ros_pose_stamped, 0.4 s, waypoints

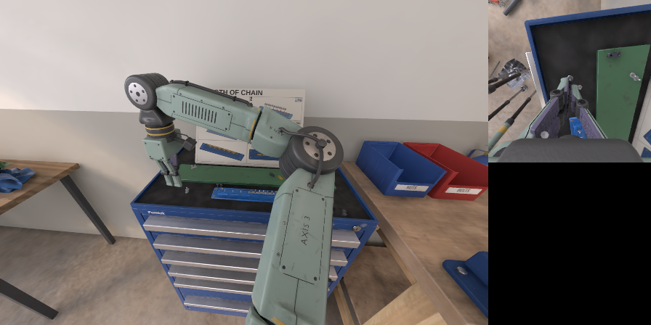R 625 215 57, 0 1 -100, 98 -18 0, 2. Base. Head 1 32. Camera 246 2 361, 84 2 -54, 2 -100 0
pose: {position: {x: 0.6247, y: 0.2149, z: 0.0572}, orientation: {x: -0.769, y: -0.639, z: -0.003, w: 0.002}}
gripper: {position: 0.0024}
base: {forward: 0.0000, left: 0.0000, turn_left: 0.000}
head: {pan: 0.019, tilt: 0.565}

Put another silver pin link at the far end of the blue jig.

pose: {position: {x: 0.6250, y: 0.0922, z: 0.0573}, orientation: {x: -0.743, y: -0.669, z: 0.003, w: -0.001}}
gripper: {position: 0.0000}
